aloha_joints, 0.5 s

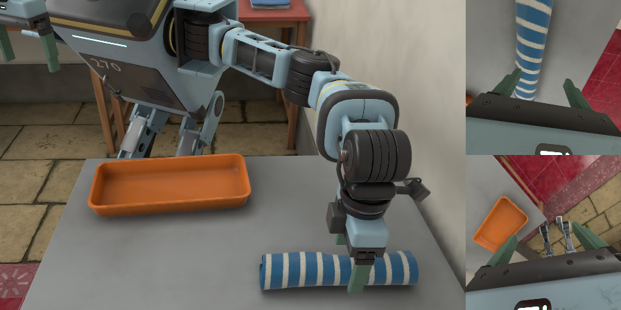R joints 154 3 -84 82 -60 101 -97, 429 52 290, 0 0 -100, 0 -100 0, 110. L joints 126 71 -82 46 -97 97 -91, 478 717 90, 0 0 -100, 91 42 0, 86. Torso joints 299. Base. Camera 952 737 616, -73 -35 -59, -43 90 0
[2.194, 1.243, -1.429, 0.798, -1.685, 1.702, -1.591, 0.78, 2.696, 0.058, -1.465, 1.431, -1.054, 1.761, -1.689, 1.00, 0.299, 0.000, 0.000, 0.000]

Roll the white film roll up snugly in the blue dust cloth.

[2.172, 1.350, -1.419, 0.985, -1.659, 1.706, -1.511, 0.42, 2.697, 0.058, -1.465, 1.433, -1.053, 1.761, -1.687, 1.00, 0.299, 0.000, 0.000, 0.000]
